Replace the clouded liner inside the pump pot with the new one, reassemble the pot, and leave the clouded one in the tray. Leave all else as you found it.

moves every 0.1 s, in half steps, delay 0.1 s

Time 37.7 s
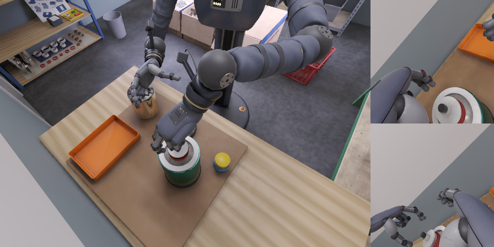C557 R473604344558504419418500442096t515474615i521619616m504619617r487620613l472616594e450646463 L487612307500600500585500552073t515497624i524410625m506410625r490460566l479461560e576581356

L500520500
L500540500
L502552499
L502556499e506522501
R502498499 L500550500
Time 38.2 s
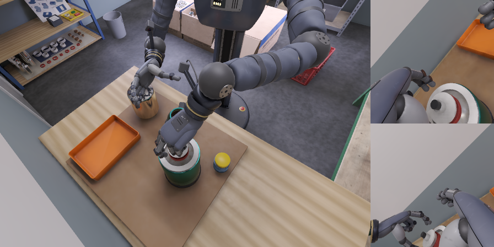C557 R473604344558504419419500442096t515474615i521619616m504619617r487620613l472616594e450646463 L487619307500600500585500552073t515497624i524410625m506410625r490460566l479461560e577585357

L501542502t500496500i500504500m500504500
L501532502t500488500i500512500m500512500
L500524500t500488500i500512500m500512500
Lt500489500i500512500m500512500
Lt500492500i499503500m500503499l500500499
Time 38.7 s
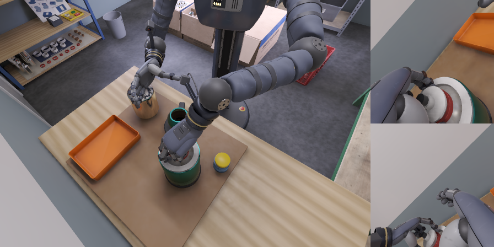C557 R473604344558504419419499442096t515474615i521619616m504619617r487620613l472616594e450646463 L487629307499600500585501552057t515491624i524419626m506419626r490460566l479461560e578589357

L502508499t502472496i498511499m500511497r500500498l500500498
Lt504454487i498520496m500519493r500500497l500500497
Lt505450484i498524495m500523493r500500497
L502504499t505449483i498526494m500525492r500500497l501499497
L500492500t505450483r500500497
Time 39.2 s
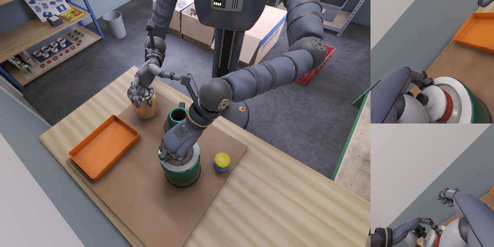C557 R474604344558504419419499442096t515474615i521619616m504619617r487620613l472616594e450646463 L487629307499600500585501552054t515488624i525419626m506419625r490460563l479460557e578590357

L500474500m499525492r500500497l501499498
L499446498500500500500t505450482i496526494r500500497l500500498
L500422500
L499406503r500499497l500500498
L499402503
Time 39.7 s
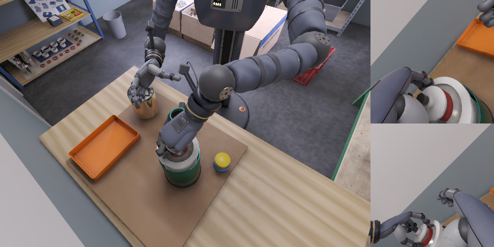C557 R473604344558504419419500442096t515474615i521619616m504619617r487620613l472616594e450646463 L487618307500600500585500552054t515488625i524419626m505419625r490460559l479460553e577585357

L500400500e489440497
L500400500r499499499l500499499
L501398502
L503404508
L511434529r500499499l500500499
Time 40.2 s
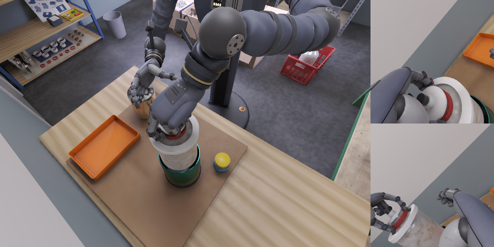C557 R473604344558504419419500442096t515474615i521619616m504619617r487620613l472616594e449647463 L487591307500600500585500552054t515488625i524419626m505419625r490458557l478458552e573570356

L520466551
L523492556
L518504548
L509508530
hold
